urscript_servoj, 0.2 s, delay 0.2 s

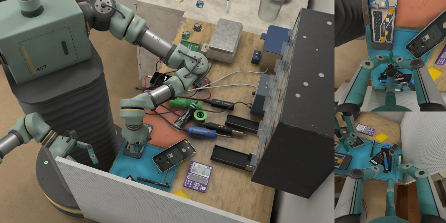R joints 78 31 -126 142 15 -94 -131, 411 -30 141, 71 50 -50, 49 -86 -15, 36, tips 0 -26 146, 23 13 147, -22 12 146. L joints 64 40 -80 124 109 -117 18, 387 159 93, 0 0 -100, 22 98 0, 6, tips 0 14 146, 9 -5 146, -8 -3 146. Torso joints 377. Base. Camera 1015 -79 1259, -50 29 -82, 48 87 1
servoj([1.3575, 0.5431, -2.2067, 2.4822, 0.2606, -1.6412, -2.2794]) # right
rq_move(191) # right
set_thumb([0.000, -0.026, 0.146]) # right
set_index([0.023, 0.013, 0.147]) # right
set_middle([-0.022, 0.012, 0.146]) # right
servoj([1.1239, 0.6965, -1.3936, 2.1617, 1.9020, -2.0459, 0.3128]) # left
rq_move(244) # left
set_thumb([0.000, 0.014, 0.146]) # left
set_index([0.009, -0.005, 0.146]) # left
set_middle([-0.008, -0.003, 0.146]) # left
set_torso([0.377])
set_base([0.000, 0.000, 0.0000])

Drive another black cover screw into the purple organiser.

servoj([1.3571, 0.5425, -2.2076, 2.4796, 0.2592, -1.6385, -2.2795]) # right
set_thumb([0.000, -0.025, 0.146]) # right
set_index([0.022, 0.013, 0.146]) # right
servoj([1.1996, 0.6993, -1.4986, 2.1383, 1.8648, -1.9262, 1.3310]) # left
rq_move(194) # left
set_thumb([-0.001, -0.019, 0.123]) # left
set_index([-0.021, 0.018, 0.117]) # left
set_middle([0.021, 0.019, 0.116]) # left
